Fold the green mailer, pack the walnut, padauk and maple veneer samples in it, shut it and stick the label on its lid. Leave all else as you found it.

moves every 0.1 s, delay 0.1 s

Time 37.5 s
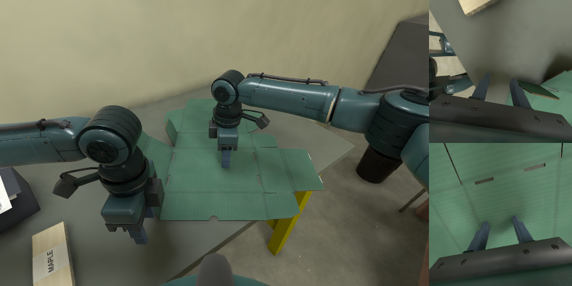C542 R508606351500600500501500400050e571545310 L469596296500600494499506600043e394548292 E500542

hold
L500501506
L500500510
L500498510
L500495508
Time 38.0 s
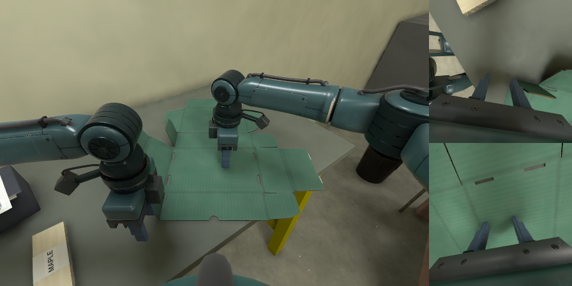C542 R508606351500600500501500400050e571545310 L469595298500600493499507600042e395548292 E500542

L501493509501500500500
L501492510502500500500
L500491513504500500500e499489501
L500491515506500500500e500489501
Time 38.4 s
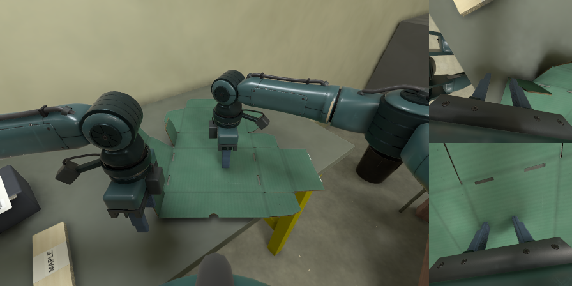C542 R508606351499600500501500400050e571545310 L469592301500600495500505600042e395545293 E500542

L500491518507499500500
L500492520508499500500
L500494523509500500500
L501496525509500500500
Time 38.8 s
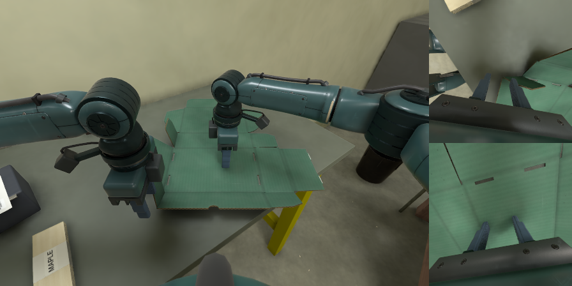C542 R508606351499600500501500400050e571545310 L469588307500600505499495600042e395543293 E500542

L502498527509500500500
L502501528510500500500
L501505528510500500500
L501508528510500500500
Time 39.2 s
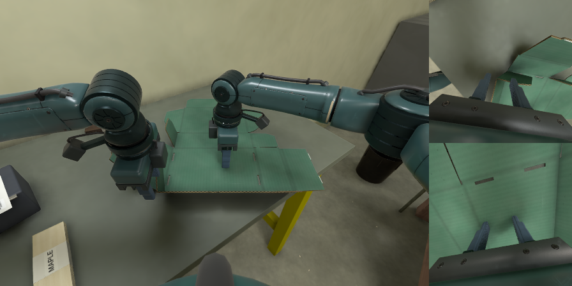C542 R508606351499600500501500400050e571545310 L469587317500598518500482598042e396543294 E500542

L504508525
L507507520502500500503
L512506516499500500503
L515506512498500500514
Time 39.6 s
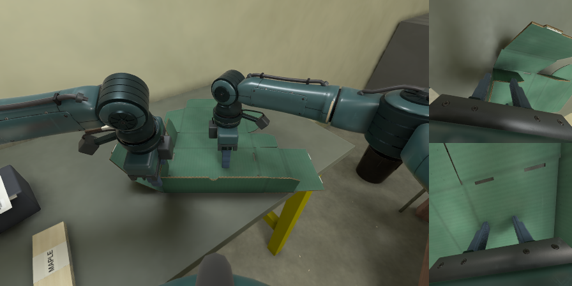C542 R508606351499600500501500400050e571545310 L471589326500597526499474597045e400544297 E500542

L518510510493500500500
L520514510489500500519
L520517510486500500500
L517519509486500500516
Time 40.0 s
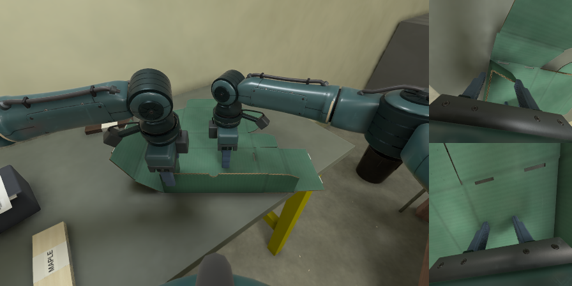C542 R508606351500600500501500400050e571545310 L479592330500599515499485599072e409546302 E500542

L513524507486500499500
L509525508488500499504
L505525506491500500500
L502522505495500500500
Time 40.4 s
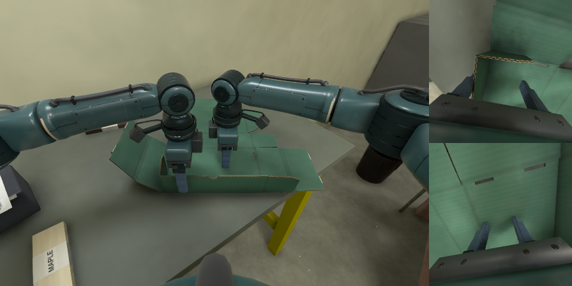C542 R508606351500600500501500400050e571545310 L484601332500600496499504600086e416551305 E500542

L501522503e503507500
L500520502e500505499
L500521502
hold
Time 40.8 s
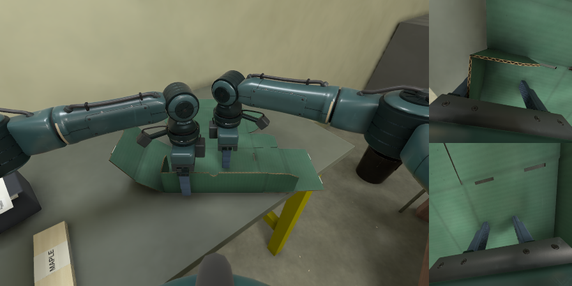C542 R508607352499600501501501400050e571545311 L485605334500600497499503600084e416552305 E500542

hold
hold
R502493499499500499513
R504469497499500499521
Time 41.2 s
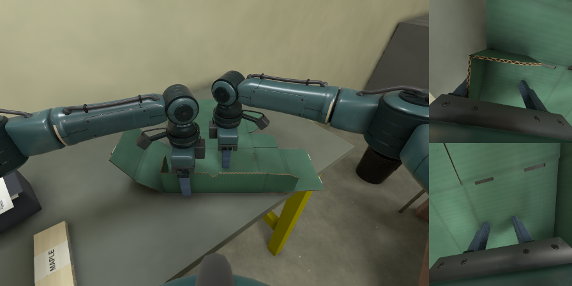C542 R508606351500600500501500400049e571545311 L485605334500600498499502600084e416552305 E500542

R514453491
R527458482
R538470475
R544479470e551487480
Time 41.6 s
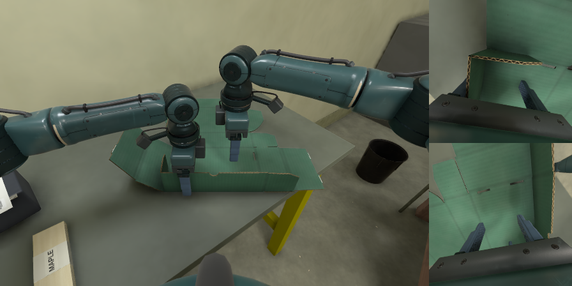C542 R516589344500600501501501400070e585537307 L485605334500600499499501600084e416552305 E500542

R546484467e552489475
R546488467499500500500
R541504472
R533522481
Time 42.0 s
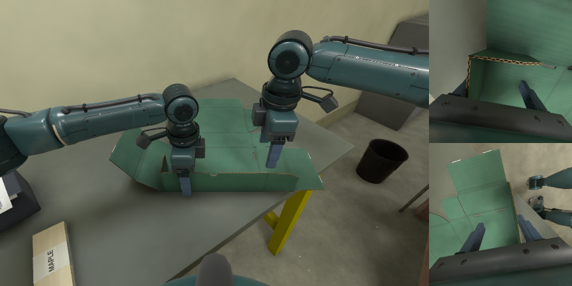C542 R536582330500600501501501400070e605534296 L485605334500600499499501600084e416552305 E500542

R520537497
R509542512
R502529523
R498512529
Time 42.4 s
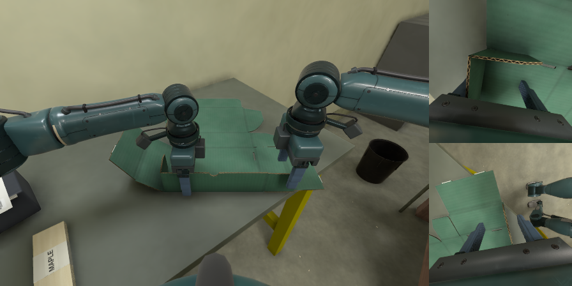C542 R543597330500600500501500400070e608541294 L485605334500600499499501600084e416552305 E500542

R493503530e482497514
R486502529
R479501525
R473501520
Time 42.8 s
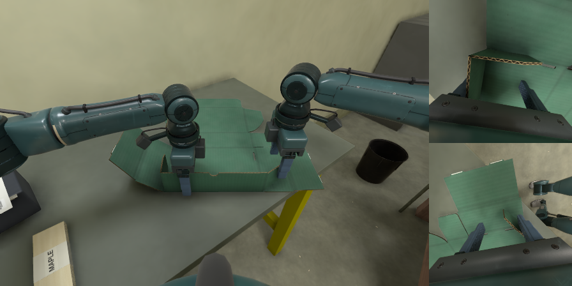C542 R539598341500600500501500400071e600541300 L485605334500600499499501600084e416552305 E500542

R469502512
R468502503
R470502493
R472499487500503500509
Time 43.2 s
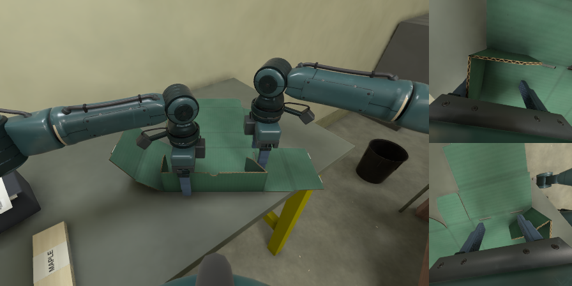C542 R526597343500600500501500400070e590541305 L485605334500600499499501600084e416552305 E500542

R477485496499513501500
R483469509498524501513e483481506
R490460516498530502500
R498462516498531501500
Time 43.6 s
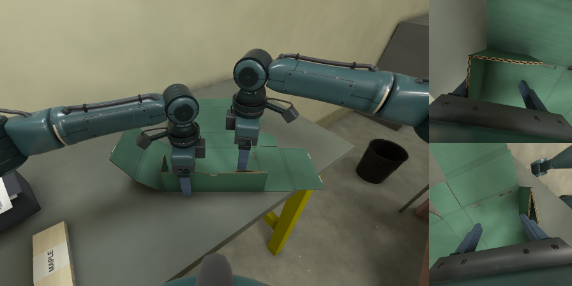C542 R517587342499600499477499403084e583535307 L485605334500600499499501600084e416551305 E500542

R517474512498531501500
R534488507499531502500
R544499504499531502500
R545505502498530502500
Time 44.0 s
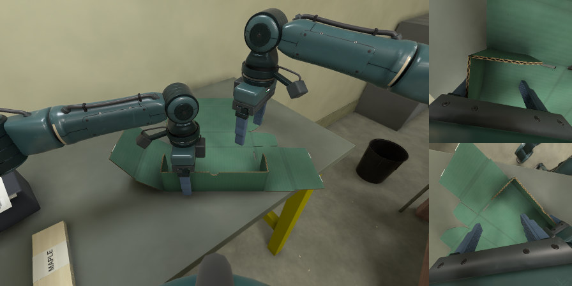C542 R526577346496600499436497423084e592532304 L485605334500600499499501600084e416551305 E500542

R545509501497530501500e536503480
R545513501498531501500e534503479
R541521503498531501500
R536529504498530501500
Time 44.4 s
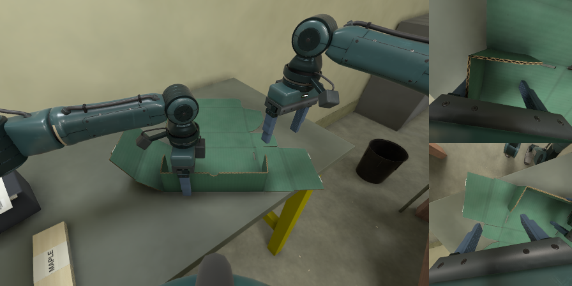C542 R543580345494600499411494454084e603534297 L485606334500600499499501600084e416552305 E500542

R531536505498528501500
R527539505498525501500
R521537504499515501500
R515533504
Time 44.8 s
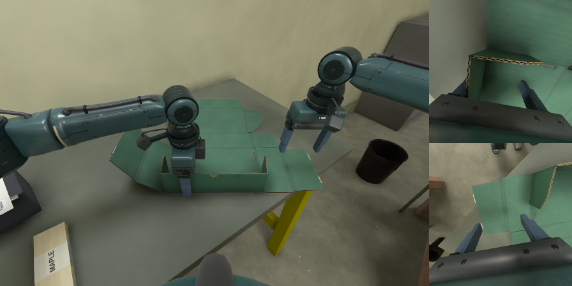C542 R558596346491600500400491498084e613542290 L485606334501600499499501600084e416552305 E500542

R507528503
R500523503
R498514503
hold
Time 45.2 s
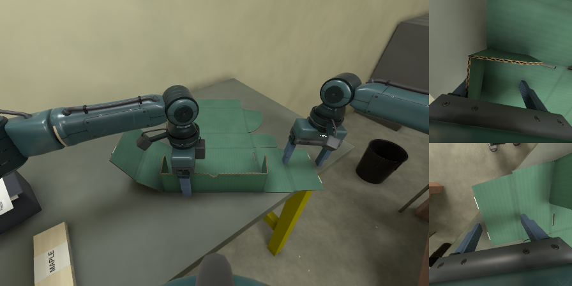C542 R560606347491600500400491499084e613546289 L485606334501600499499501600084e416552305 E500542

hold
R496502504
R492501506e495497505
R490501505e495496505
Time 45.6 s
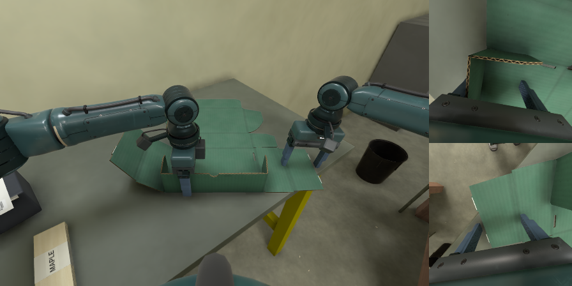C542 R559607347491600500400491499084e612546290 L485606334500600499499501600084e416552305 E500542

R491501503
hold
hold
R492500502
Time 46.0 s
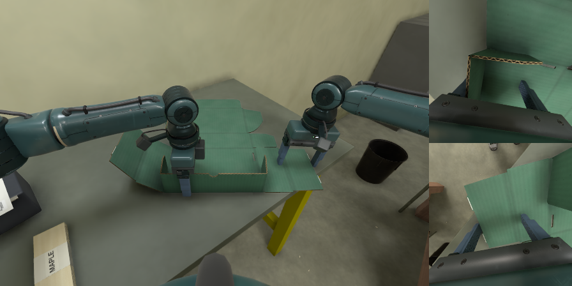C542 R558607347493600500400493499086e611545291 L484606334500600499499501600084e416552305 E500542

R492499502
R492497502500499503500
R492495502500499505500
R492493503500499506500
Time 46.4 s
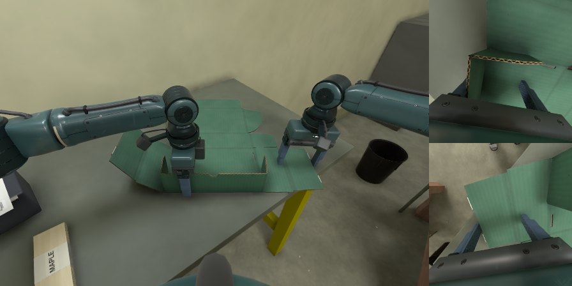C542 R558606347492600500400492499086e611545291 L484606334500600499499501600084e416552305 E500542

R492492503500499507500
R491491502500499509500
R491490502500499509500 L499519498
R490489502499499509500
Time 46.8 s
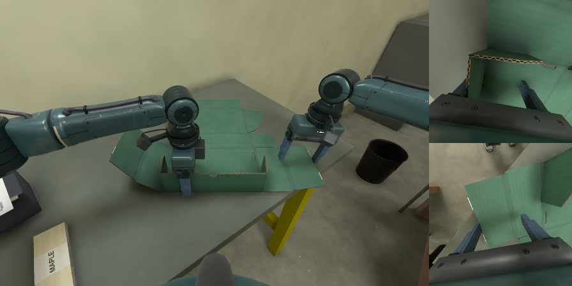C542 R557602348485599501401485499086e613544289 L485606334500600499498501600085e416552305 E500542

R490488502499500509500
R488488502
R487489501
R484489501
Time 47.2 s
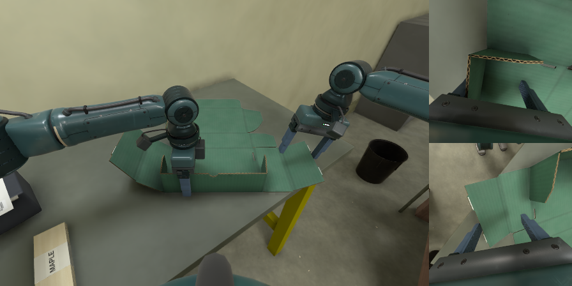C542 R556596348478598500402478500085e614543289 L485606334500600499498501600085e416552305 E500542

R482490501
R486495501
R491501501
hold
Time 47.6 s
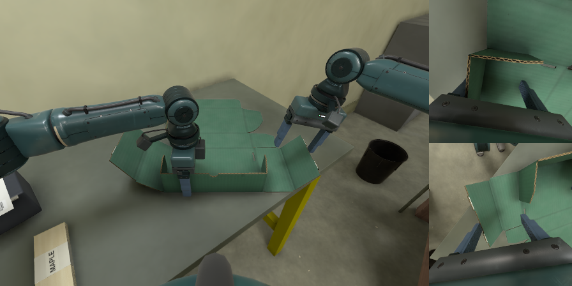C542 R552591348478598500402478500085e612542290 L485606334500600499498501600085e416552305 E500542

hold
R512507501
R527512501
R527522502
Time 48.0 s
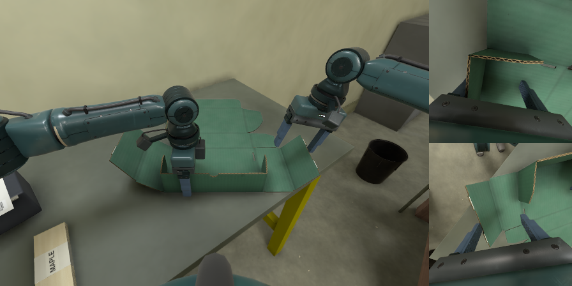C542 R555592347477597500403477499084e615543287 L485606334501600499498501600085e416552305 E500542

R514529503
R502529503
R496521502
R491512502
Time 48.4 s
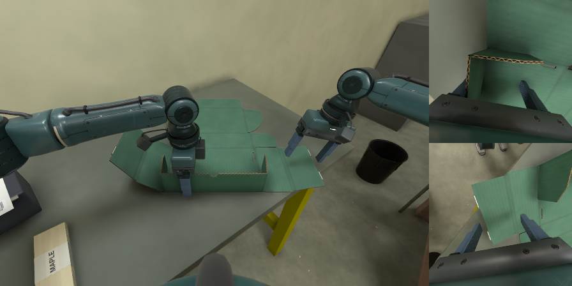C542 R560603347476597500403476499084e616547286 L485606334500600499498501600085e416552305 E500542

R490505502
R492498502
R495493502
R493490502
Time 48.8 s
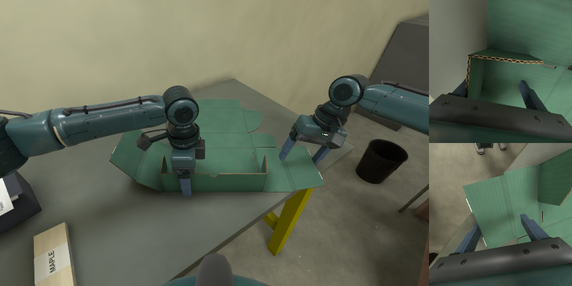C542 R557603347476597500403476499084e615547287 L485606334500600499498501600085e416552305 E500542

R492488502
R489487502e497492504
R487487502500499501492
R486490502
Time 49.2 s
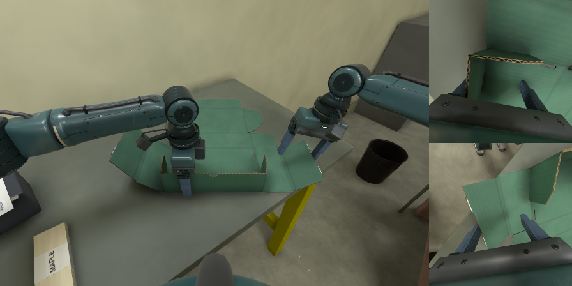C542 R554597347477597500403477499083e614544289 L485606334500600499498501600085e416552305 E500542

R484492502499500501490
R483495502499500498500
R482499503500500495491
R481503503500500492500
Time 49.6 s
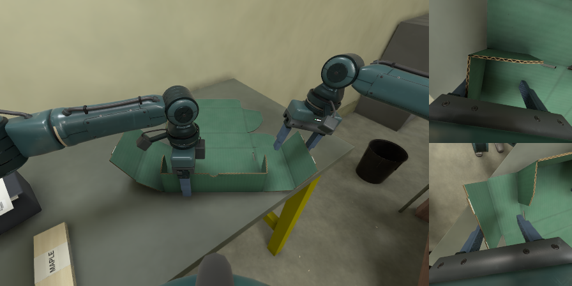C542 R548593347479598500402479499065e610543293 L485606334500600499498501600085e416552305 E500542

R484506503500500490485
R494506503500500493500
R505505502500500498478
R511504502
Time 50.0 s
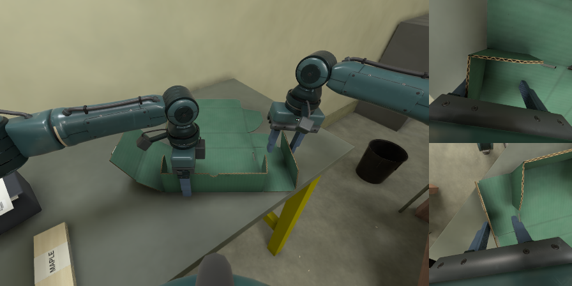C542 R545595347490599500401490499042e606542296 L485606334500600499498501600085e416552305 E500542

R512504502499500500478
R511503502
R511503502
R507503502
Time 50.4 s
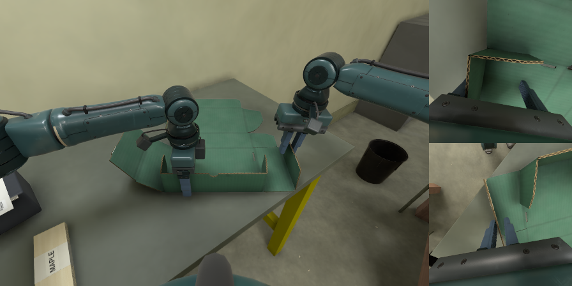C542 R550595347490600500400490499015e608542294 L485606334500600499498501600085e416552305 E500542

hold
hold
R500502503500500500485
hold
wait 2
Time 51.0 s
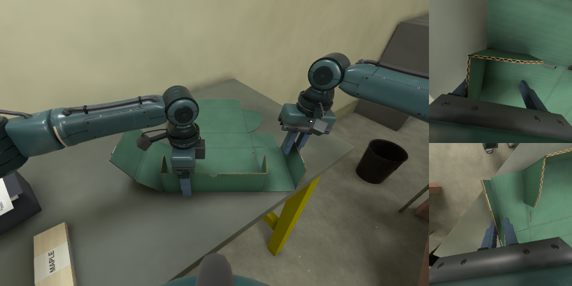C542 R551595347490599501401490499015e609542293 L485606334500600499498501600085e416552305 E500542

hold
hold
hold
hold
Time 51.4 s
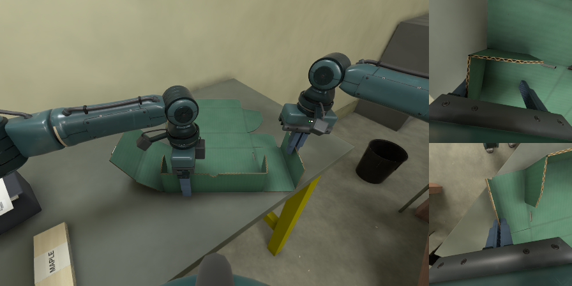C542 R552595347491600501400491499002e609542293 L485606334500600499498501600085e416552305 E500542

hold
hold
R496496502499500502500
R495490502
R493485502e499491502
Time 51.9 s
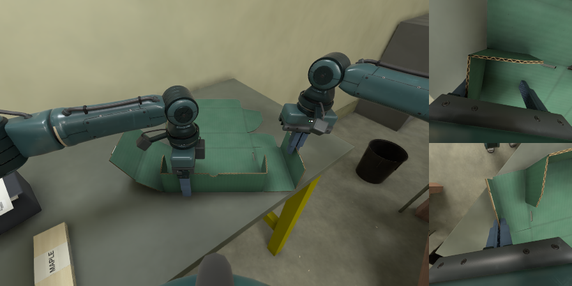C542 R551594347491600501400491499002e609541293 L485606334500600499498501600085e416552305 E500542

R491483502
R488482502
R485481502
R482482502
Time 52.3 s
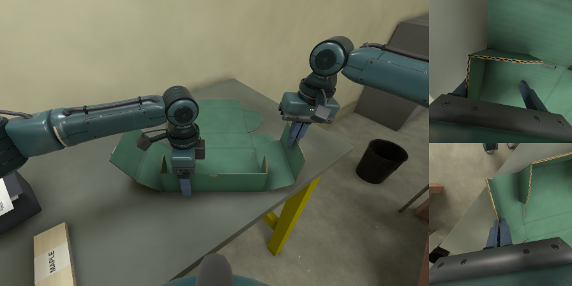C542 R549586347491600500400491499002e606537295 L485606334500600499498501600085e416552305 E500542

R478484502
R475486502
R472490503
R470494503
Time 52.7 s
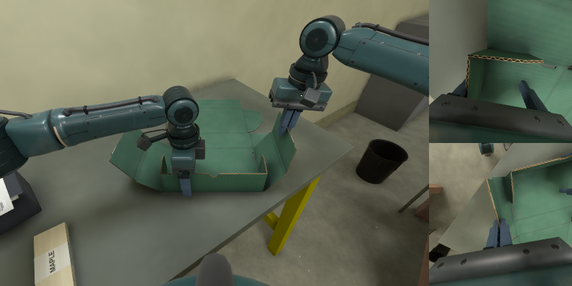C542 R541579347491600500400491499002e602535298 L485606334500600499498501600085e416552305 E500542

R471498503500500501510e481495511
R480501503500500501505e490496505
R493502503500500501531
R499500502
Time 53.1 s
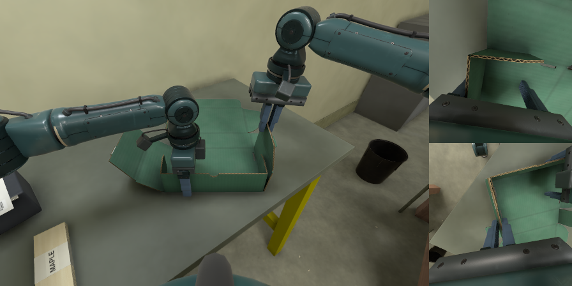C542 R530576347490600501400490499011e595532302 L485606334500600500498501600085e416552305 E500542

R500498503499500501500
R500485503
R501474505500500500528
R503477515
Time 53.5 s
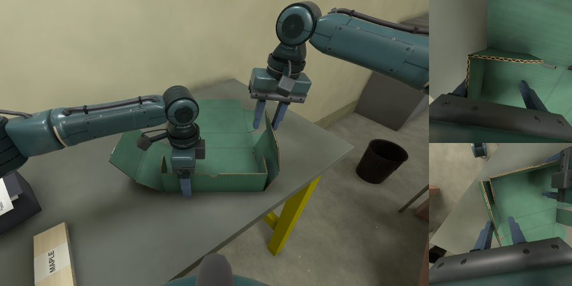C542 R530572347490599500401490499039e594530302 L485606334500600500498500600085e416552305 E500542

R506487528499500500540
R510502543499500499540
R513515552500500499538
R512532548
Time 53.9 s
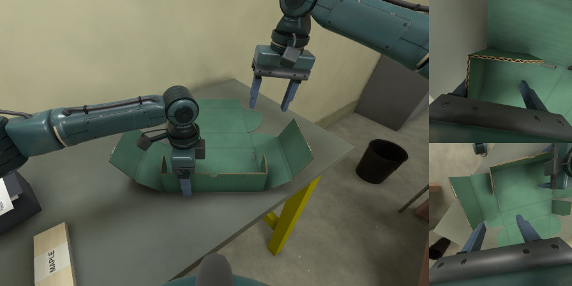C542 R533567360490600500400490499075e586529306 L485606334500600500498500600085e416552305 E500542

R509546537500500499500e480516508
R507556522e490521506
R505561510501500499500e501527502
R504558502501500499500e506526499
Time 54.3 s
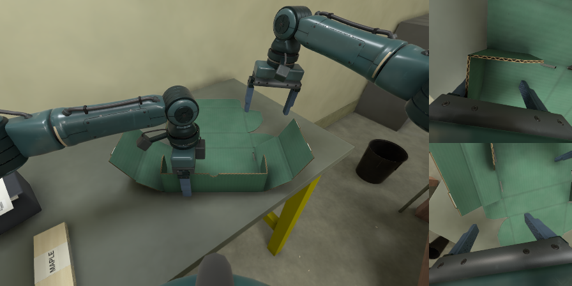C542 R537587372491600499400491499100e581538308 L485607334500600500498500600085e416552304 E500542

R503551500
R501537501
R499527502
R498515503
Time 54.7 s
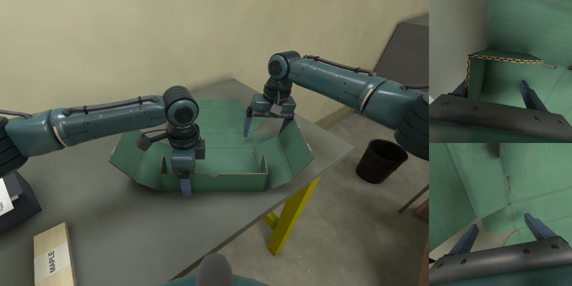C542 R538605371492600500400492499100e581546308 L485606334500600500498500600085e416552305 E500542

hold
hold
hold
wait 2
R500503504
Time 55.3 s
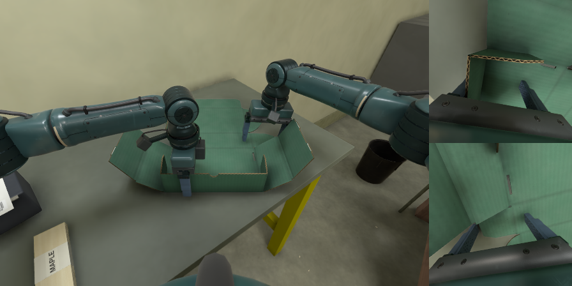C542 R537607372492600501400492499100e581547308 L485606334500600500498500600085e416552305 E500542

R501504504
R500504503
hold
hold
R498503503
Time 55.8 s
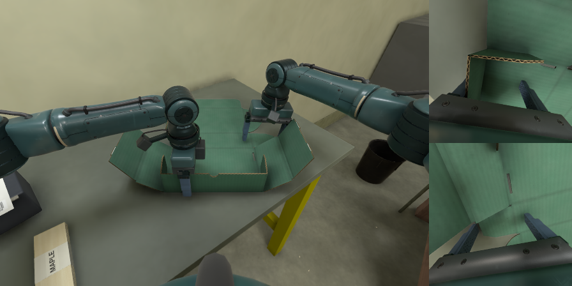C542 R538607372492600501400492499100e581547308 L485606334500600500498500600085e416552305 E500542

R495503503
R492503502
R491503502
hold
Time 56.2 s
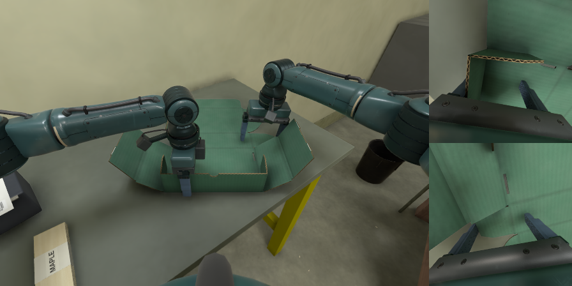C542 R536607372493600501400493499101e579547309 L485606334500600500498500600085e416552305 E500542

R494502502
hold
R494500502
R494498502499499503500
R494496502499499504500
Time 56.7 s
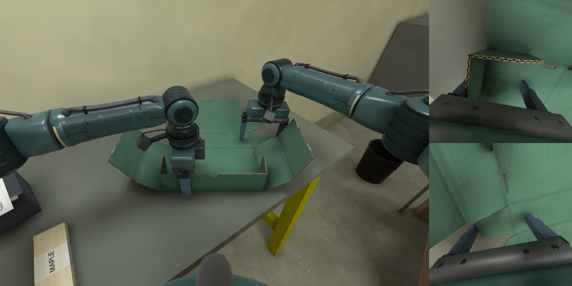C542 R536607372493600500400493499102e578547309 L485606334500600500498500600085e416552305 E500542

R494495501500500506500
R494494501500500507500
R494493501499500508500
R493491501499500509500
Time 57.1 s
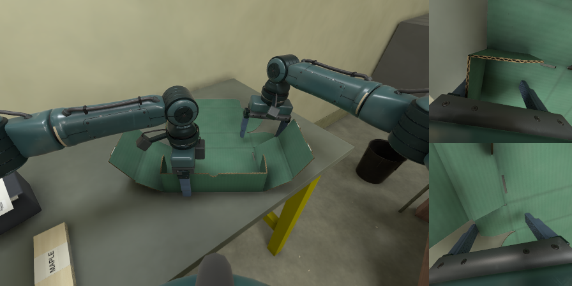C542 R535603372486599500401486499101e581546308 L485606334500600500498500600085e416552305 E500542

R492489501499499510500
R492488501499499510500
R491489501
R489489501500500504500
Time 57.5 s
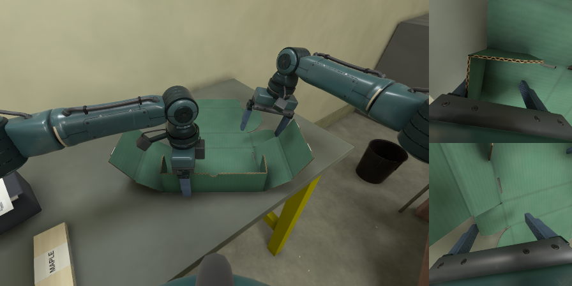C542 R534597372476597500403476499101e584545307 L485606334500600500498500600085e416552305 E500542

R487489501e497491503
R485490502499500502494
R482491502499500502500
R479492502500500504488
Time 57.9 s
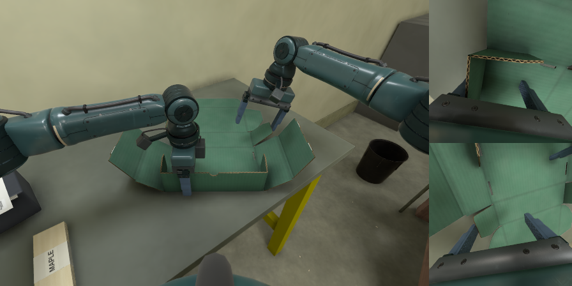C542 R528591372474597500403474499095e581542308 L485606334500600500498500600085e416552305 E500542

R478495502500500507500
R478498502499500509493
R479502503499500511500
R480506503500500511494
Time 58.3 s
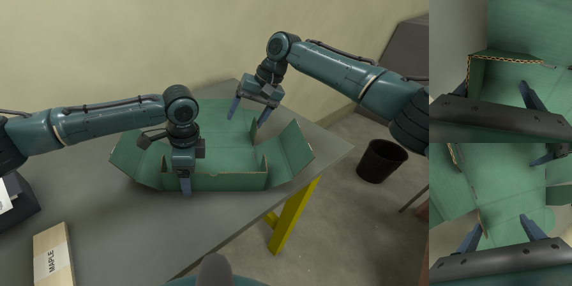C542 R519589372463593500407463499081e579543309 L485606334500600500498500600085e416552305 E500542

R482511502500500511500
R483514502500500511500
R487518503499500511500
R490518503499500510507
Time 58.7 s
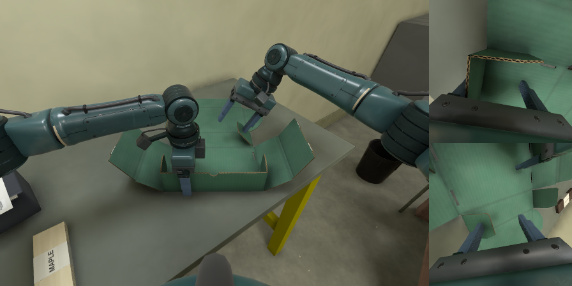C542 R512594372448586500414448499075e579550308 L485606334500600500498500600085e416552305 E500542

R494511503500500507500
R500502503502499503519
R506492503506493499500
R509485502511485495500
